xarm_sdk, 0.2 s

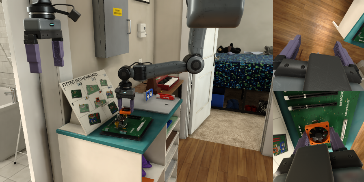R 396 -141 879, 0 0 -100, -100 -1 0, 57. L 451 419 1219, 0 0 -100, 0 -100 0, 94. Base. Camera 65 946 1321, 23 -93 -28, -97 -24 0
right.set_servo_cartesian([396.4, -140.8, 879.2, 179.8, 0.0, -89.4])
right.set_gripper_position(513)
left.set_servo_cartesian([450.6, 418.5, 1219.0, -180.0, 0.0, 0.0])
left.set_gripper_position(850)
base.move(0.0, 0.0, 0.0)

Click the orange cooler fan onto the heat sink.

right.set_servo_cartesian([408.2, -105.5, 875.6, 180.0, 0.0, -94.1])
right.set_gripper_position(425)
left.set_servo_cartesian([450.4, 418.7, 1219.0, -180.0, 0.0, 0.0])
base.move(-0.1, 0.0, 0.0)
